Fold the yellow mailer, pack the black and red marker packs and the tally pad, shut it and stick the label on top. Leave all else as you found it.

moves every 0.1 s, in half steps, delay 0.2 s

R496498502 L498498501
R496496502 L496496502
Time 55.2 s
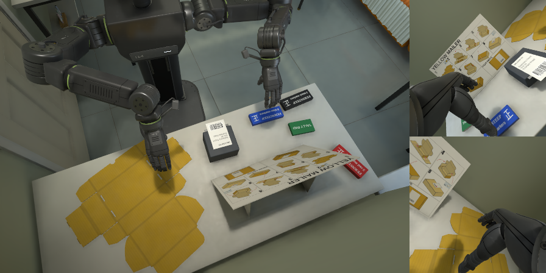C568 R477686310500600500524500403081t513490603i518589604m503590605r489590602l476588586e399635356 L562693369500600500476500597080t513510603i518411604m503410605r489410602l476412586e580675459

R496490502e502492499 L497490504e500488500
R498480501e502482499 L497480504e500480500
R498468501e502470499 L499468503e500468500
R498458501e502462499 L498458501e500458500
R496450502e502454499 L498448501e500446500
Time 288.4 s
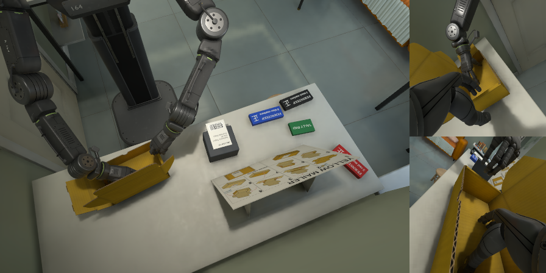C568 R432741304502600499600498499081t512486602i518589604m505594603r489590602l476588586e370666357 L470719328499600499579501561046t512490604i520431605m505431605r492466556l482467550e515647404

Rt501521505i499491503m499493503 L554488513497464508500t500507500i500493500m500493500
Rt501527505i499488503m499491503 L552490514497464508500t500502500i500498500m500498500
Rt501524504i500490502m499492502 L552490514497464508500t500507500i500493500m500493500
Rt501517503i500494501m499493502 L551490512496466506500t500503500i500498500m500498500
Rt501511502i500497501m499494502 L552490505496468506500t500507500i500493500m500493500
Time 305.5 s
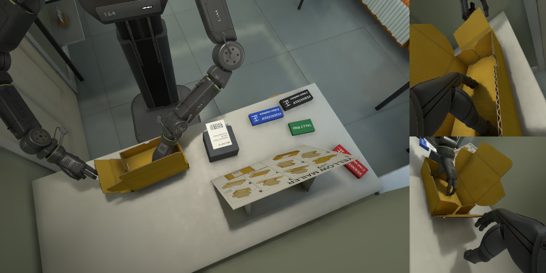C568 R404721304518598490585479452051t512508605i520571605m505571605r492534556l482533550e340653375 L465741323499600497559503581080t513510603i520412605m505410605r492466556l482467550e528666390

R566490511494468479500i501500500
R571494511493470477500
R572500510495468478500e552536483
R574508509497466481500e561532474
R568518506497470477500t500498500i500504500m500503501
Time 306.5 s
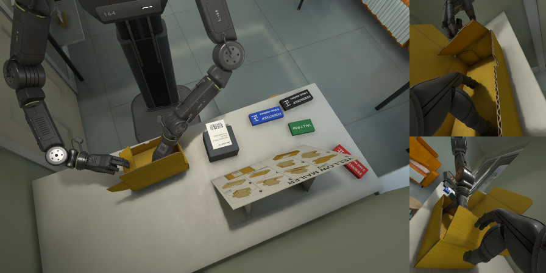C568 R433722309554584497584446495053t512506604i520571605m505572606r492534556l482533550e362670370 L465741323498600497559503581080t513510603i520412605m505410606r492466556l482467550e528666390

R504506498500500509500i501501499 Lt500496501
hold
Ri500499501
Ri500498501
Ri500497501m500500499
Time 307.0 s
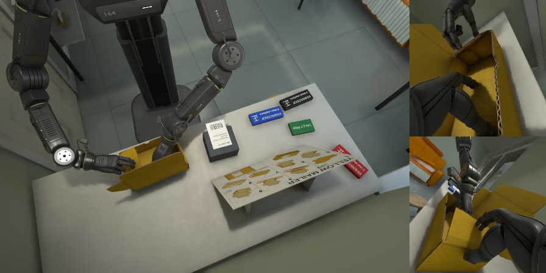C568 R435723310547588498588453497053t513507605i520574605m505572606r492534556l482533550e362669369 L465741323499600498559503581080t513510602i520412605m505410605r492466556l482467550e527666390

Rt500499500i499499500m500499500
R502504499501498511500t500500499m500499500r500500499
R506508499501496524500t500508500i499496500m500496500l500500499 Lm500498502
R511512499501494538500t501517498i499491500m500491498r500500497l500500498
R513516500500494545500t502526495i499486499m500485497l500500498
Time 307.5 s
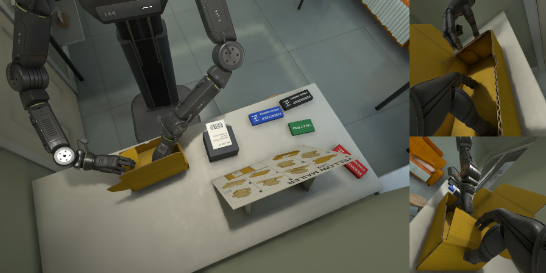C568 R435724310545589498589455497053t513507604i520574605m505571605r492534556l482533550e362668368 L465741323499600498559502581080t513509603i520412605m505410605r492466556l482467550e527665389

R513516498499494547500t500497500i501499500m500501500r500500501l500500501
R513516498499494547500t501497501i501501500m500503502
R513518500499494547500t501493501i501505500m500508502
R511518499499494547500t501498500i500499500m500503501e529472456 Lt501497501
R505516497500494540500t500505500i500498500m500499500
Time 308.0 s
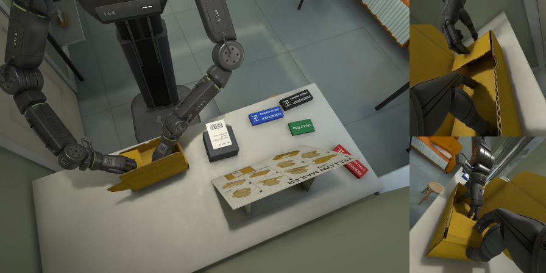C568 R435726310517599500599483501042t512512604i520567605m505565604r492534555l482533550e363663361 L465741323499600497559503581080t513509603i520412605m505410606r492466556l482467550e527666390

R500516496499494530500t500513498i500494499m500493499r500500498l500500499
R496516497497494520500t501524495i499490499m500488498l500500498
R495516498491492513500t503535489i498485497m499482495r500500497 Lt500497500m499498500
R496514502481492507500t503535488i499486497m499482495l501500498
R499516503468490503500i499489497m499485495r500500498l501501498
